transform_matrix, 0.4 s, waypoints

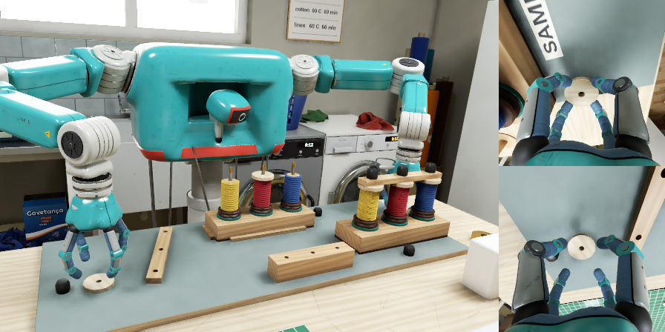R 469 -341 59, -1 0 -100, 87 50 -1, 60, tips 0 -37 123, 37 0 123, 0 37 123, -37 0 123. L 376 410 41, -1 -1 -100, -84 -54 1, 43, tips 0 28 123, 28 0 123, 0 -29 123, -28 0 123. Base. Camera 1123 -358 422, -88 39 -28, 39 92 5
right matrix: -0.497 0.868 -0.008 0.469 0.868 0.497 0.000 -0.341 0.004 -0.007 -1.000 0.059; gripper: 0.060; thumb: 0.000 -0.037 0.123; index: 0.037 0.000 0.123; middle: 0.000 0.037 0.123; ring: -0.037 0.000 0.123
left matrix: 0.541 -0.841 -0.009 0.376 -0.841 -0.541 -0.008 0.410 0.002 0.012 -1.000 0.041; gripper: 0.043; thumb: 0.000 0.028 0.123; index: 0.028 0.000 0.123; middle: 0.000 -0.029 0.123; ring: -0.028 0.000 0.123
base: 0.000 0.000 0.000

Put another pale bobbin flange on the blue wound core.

right matrix: -0.497 0.868 -0.009 0.470 0.868 0.497 0.000 -0.341 0.004 -0.007 -1.000 0.059; index: 0.038 0.000 0.123
left matrix: 0.541 -0.841 -0.010 0.358 -0.841 -0.541 -0.008 0.285 0.001 0.013 -1.000 0.119; gripper: 0.029; thumb: 0.000 0.007 0.113; index: -0.002 0.000 0.107; middle: 0.000 -0.001 0.109; ring: 0.002 0.000 0.108
